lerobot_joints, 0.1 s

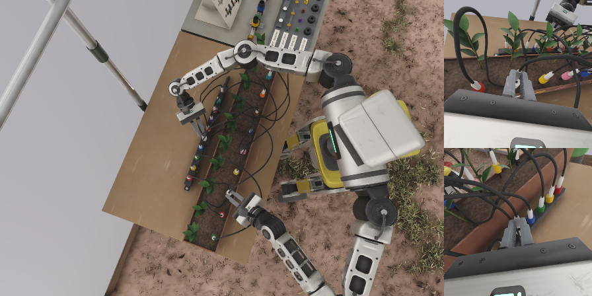R joints 78 32 -102 44 -28 86 -113, 515 -168 100, -29 79 -55, 93 35 2, 11. L joints 83 64 -101 127 -131 27 36, 443 103 169, 53 -63 -57, -76 -65 2, 11. Torso joints 470. Base. Camera 478 117 1135, -3 -20 -98, -99 17 0
{"right_j1.pos": 77.5, "right_j2.pos": 32.3, "right_j3.pos": -101.9, "right_j4.pos": 43.5, "right_j5.pos": -27.5, "right_j6.pos": 85.9, "right_j7.pos": -113.4, "right_grip.pos": 10, "left_j1.pos": 83.3, "left_j2.pos": 63.8, "left_j3.pos": -101.3, "left_j4.pos": 127.3, "left_j5.pos": -131.3, "left_j6.pos": 26.8, "left_j7.pos": 35.7, "left_grip.pos": 10, "t1.pos": 469.8, "forward.pos": 0.0, "left.pos": 0.0, "turn_left.pos": 0.0}

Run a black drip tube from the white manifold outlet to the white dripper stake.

{"right_j1.pos": 75.3, "right_j2.pos": 31.7, "right_j3.pos": -101.1, "right_j4.pos": 40.9, "right_j5.pos": -26.7, "right_j6.pos": 87.1, "right_j7.pos": -116.3, "right_grip.pos": 0, "left_j1.pos": 81.3, "left_j2.pos": 63.9, "left_j3.pos": -102.1, "left_j4.pos": 127.3, "left_j5.pos": -136.2, "left_j6.pos": 25.1, "left_j7.pos": 39.1, "left_grip.pos": 0, "t1.pos": 470.9, "forward.pos": -0.1, "left.pos": -0.1, "turn_left.pos": 0.0}
